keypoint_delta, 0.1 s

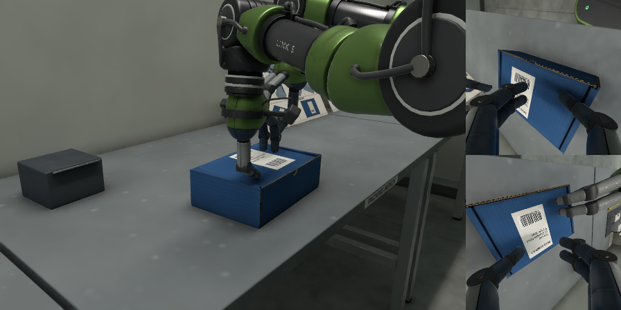R 78 167 777, -41 83 -38, -60 -56 -56, 54, tips 0 -38 146, 12 33 146, -12 33 146. L 53 212 654, 26 83 49, -40 55 -73, 48, tips 0 32 145, 12 -33 147, -12 -33 147. Base. Camera 317, 0 30 95, 100 -1 0

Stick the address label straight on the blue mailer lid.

R538465533498498497503503502t500503499i500500500m500500500 L499505500497508492507492510t500512502i500500500m500500500 B500500500
